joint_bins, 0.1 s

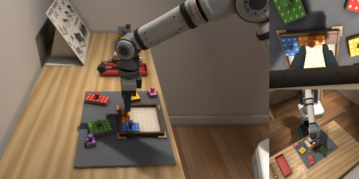R joints 8 33 93 0 53 -28, 626 -81 80, 1 0 -100, 34 -94 0, 37. Torso joints 430. Camera 428 635 639, 20 -81 -55, -96 -26 4

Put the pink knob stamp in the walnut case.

135 127 129 129 129 113 102 128
